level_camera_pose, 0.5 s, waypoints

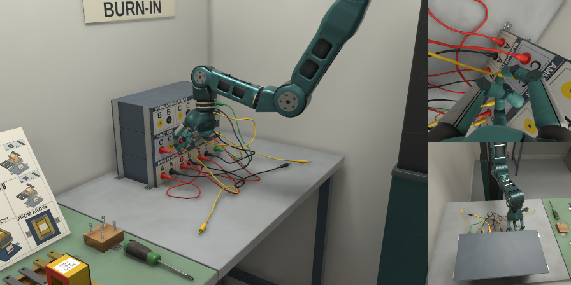R -102 467 1261, -51 82 25, -64 -56 53, 19, tips 0 30 106, 11 6 150, -10 6 150. Base. Camera 1441, 0 34 94, 100 1 0
R474617565449582525436444553019t500500500i500500500m500500500 B500500500

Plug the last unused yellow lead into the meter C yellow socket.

R474617566449583525436445553019i479488484m521488484
